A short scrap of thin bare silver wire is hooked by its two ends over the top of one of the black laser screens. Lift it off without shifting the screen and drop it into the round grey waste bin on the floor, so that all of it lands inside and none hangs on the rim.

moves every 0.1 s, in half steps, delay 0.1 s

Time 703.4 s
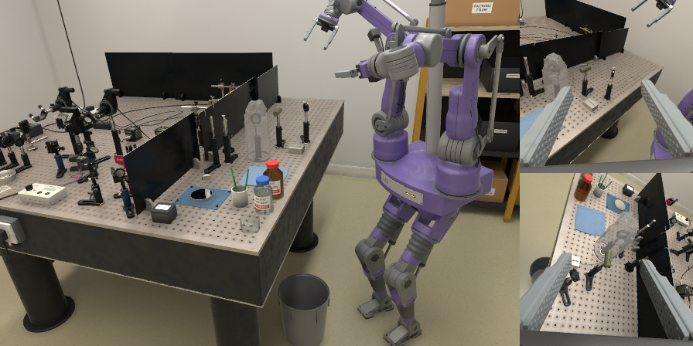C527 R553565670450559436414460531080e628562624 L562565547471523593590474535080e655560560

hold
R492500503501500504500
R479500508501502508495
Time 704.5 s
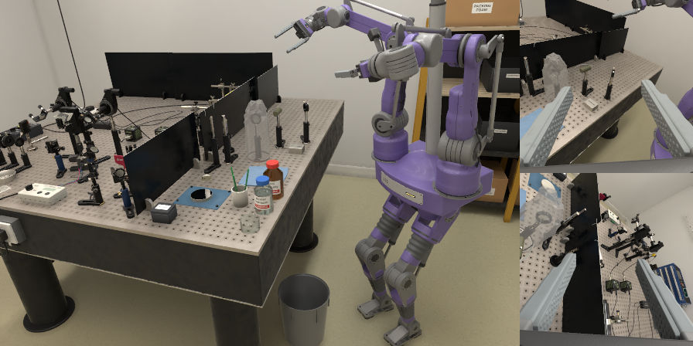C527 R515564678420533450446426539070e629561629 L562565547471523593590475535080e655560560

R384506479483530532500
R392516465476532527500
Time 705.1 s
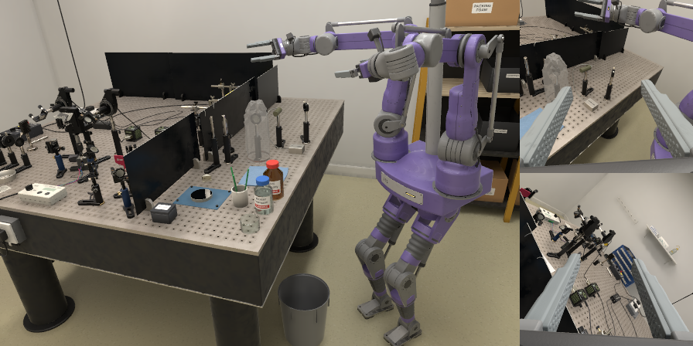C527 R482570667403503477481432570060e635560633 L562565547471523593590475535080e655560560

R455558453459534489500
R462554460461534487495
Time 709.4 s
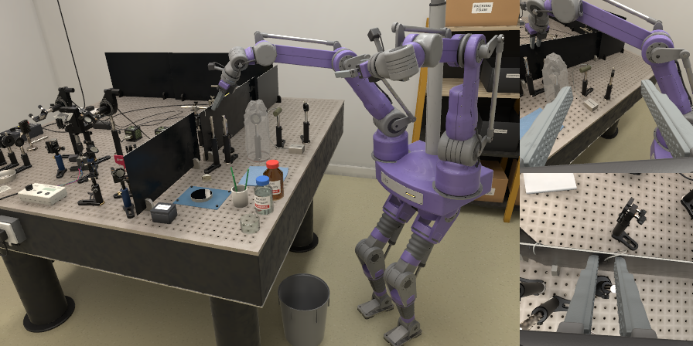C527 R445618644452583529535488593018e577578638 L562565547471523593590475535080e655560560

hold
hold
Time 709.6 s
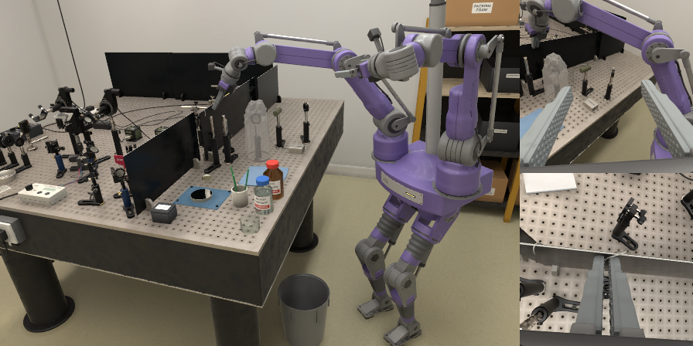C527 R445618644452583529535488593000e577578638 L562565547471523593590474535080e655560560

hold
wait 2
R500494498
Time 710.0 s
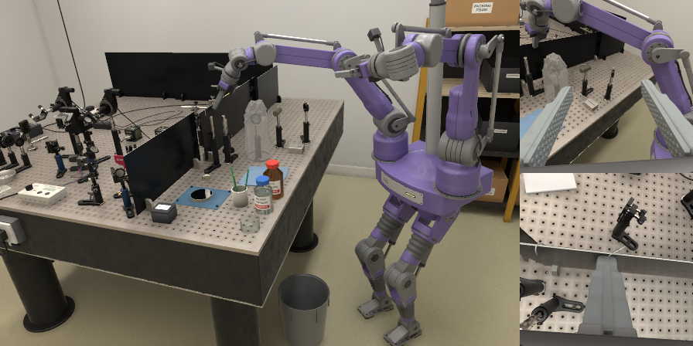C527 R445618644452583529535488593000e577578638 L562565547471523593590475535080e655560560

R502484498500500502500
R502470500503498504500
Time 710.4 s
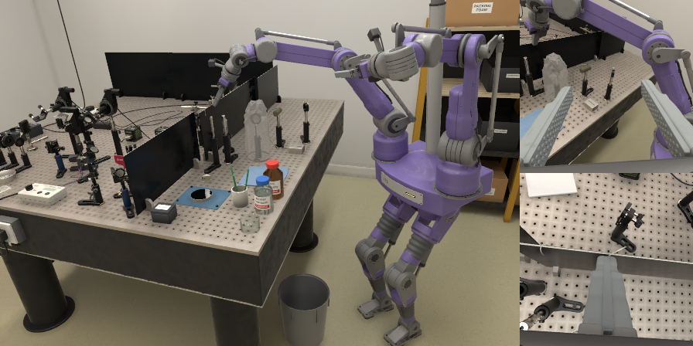C527 R445613643450581530534487593000e577578637 L562565547471523593590474535080e655560560

R502436500508498513500
R502434500510498512500
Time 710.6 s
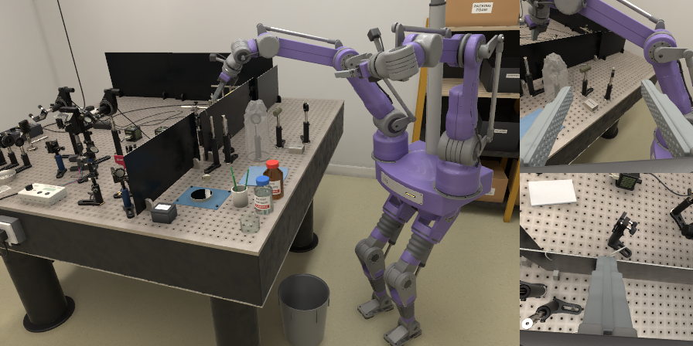C527 R446607643446578532534486593000e579577637 L562565547471523593590474535080e655560560

R502438500510498512500
R502448500508498511500
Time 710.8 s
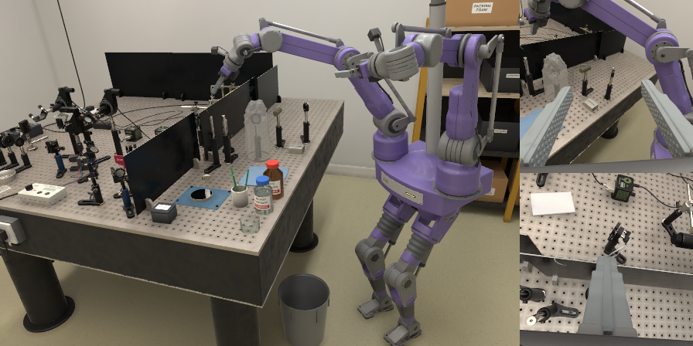C527 R446600643443575534534484592000e580576637 L562565547471523593590475535080e655560560

R502462500506498509500
R502476500505498507500
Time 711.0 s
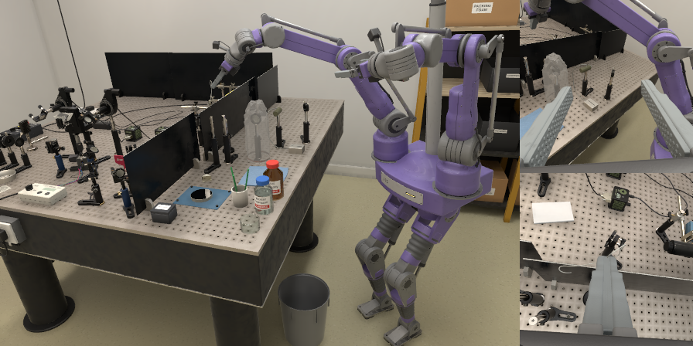C527 R446595643440572536534483592000e581575637 L562565547471523593590474535080e655560560

R500486500
R500494500
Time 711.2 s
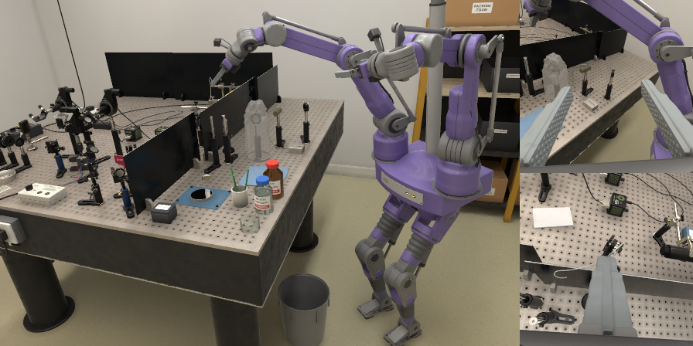C527 R446592643438570536534482592000e582574636 L562565547471523593590475535080e655560560

hold
hold
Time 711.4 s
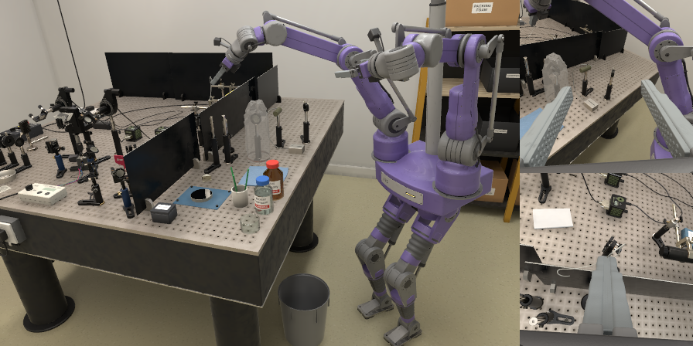C527 R446592643438569536534482592000e582575636 L562565547471523593590474535080e655560560

R500500500
hold
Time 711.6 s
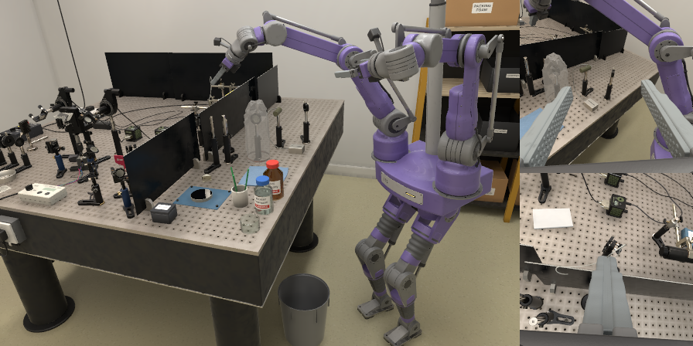C527 R446592643438569536534482592000e582575636 L562565547471523593590475535080e655560560

hold
hold
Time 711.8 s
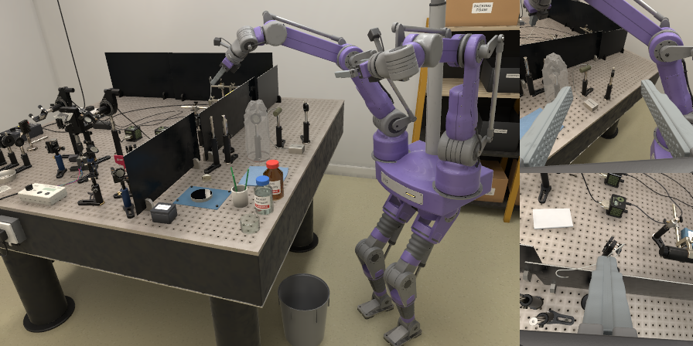C527 R446592643438569537534482592000e582575636 L562565547471523593590475535080e655560560

hold
hold
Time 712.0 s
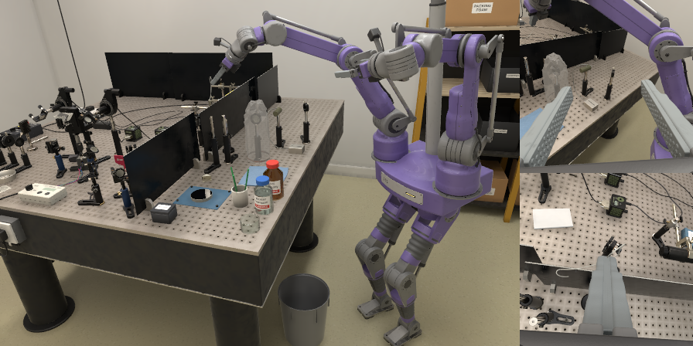C527 R446592643438569537534482592000e582575636 L562565547471523593590474535080e655560560

hold
hold
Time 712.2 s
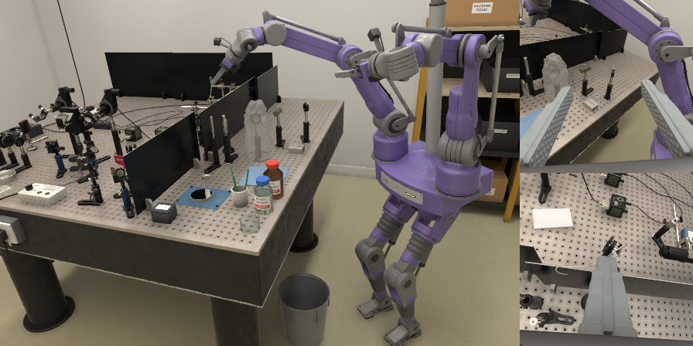C527 R446592643438569537534482592000e582575636 L562565547471523593590475535080e655560560

hold
hold
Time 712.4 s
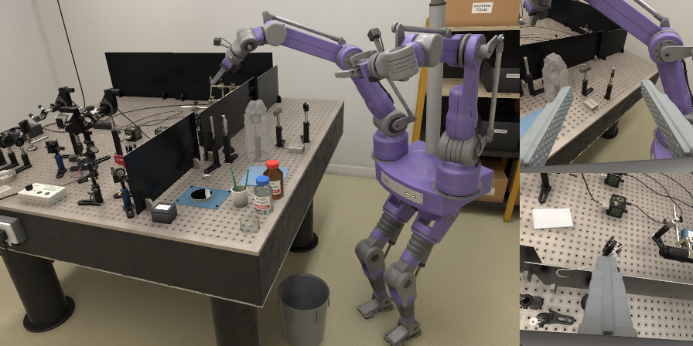C527 R446592643438569537534482592000e582575636 L562565547471523593590474535080e655560560

hold
hold
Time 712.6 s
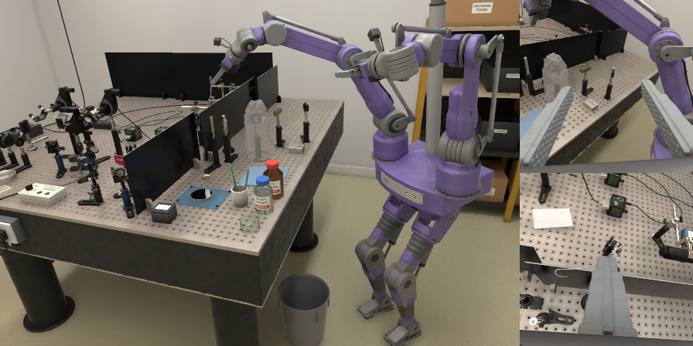C527 R446592643438569537534482592000e582575636 L562565547471523593590475535080e655560560

hold
hold
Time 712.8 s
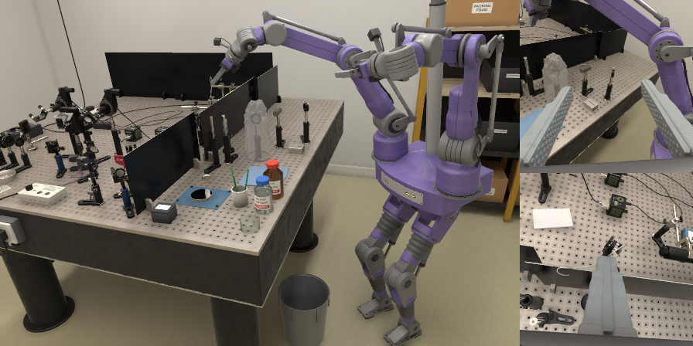C527 R446592643438569537534482592000e582575636 L562565547471523593590475535080e655560560

hold
hold
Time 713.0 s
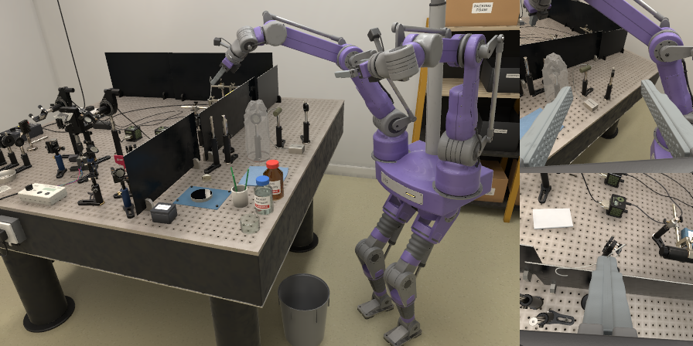C527 R446592643438569537534482592000e582575636 L562565547471523593590474535080e655560560

hold
R511492494
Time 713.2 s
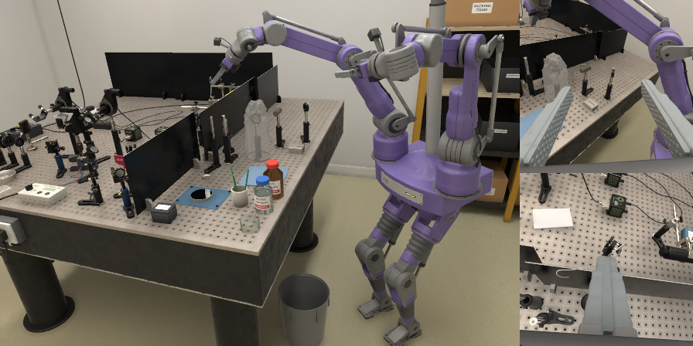C527 R446592643438569537534482592000e582575636 L562565547471523593590475535080e655560560

R523482483500498500500
R545468469500494498500
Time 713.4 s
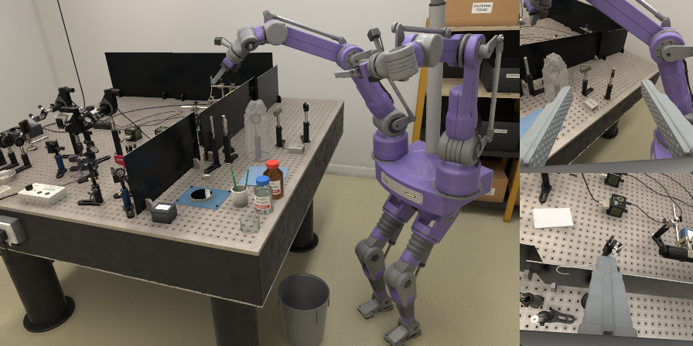C527 R448591642438570536534482592000e583574636 L562565547471523593590474535080e655560560

R565456457498492498500
R582452446495492497500
